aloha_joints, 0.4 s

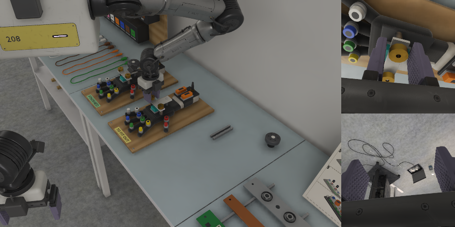R joints 69 13 -76 89 69 -98 72, 518 13 336, 0 0 -100, 0 100 0, 94. L joints -46 65 -69 125 -31 -58 133, -135 305 95, 0 0 -100, -58 82 0, 32. Torso joints 542. Base. Camera 936 260 958, -74 8 -67, 12 99 -1
[-0.795, 1.137, -1.201, 2.179, -0.541, -1.012, 2.325, 0.34, 1.202, 0.218, -1.323, 1.547, 1.203, -1.716, 1.257, 1.00, 0.542, 0.000, 0.000, 0.000]

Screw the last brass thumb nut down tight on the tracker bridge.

[-0.788, 1.137, -1.211, 2.178, -0.542, -1.015, 2.301, 0.00, 1.201, 0.219, -1.323, 1.548, 1.203, -1.716, 1.257, 1.00, 0.542, 0.000, 0.000, 0.000]
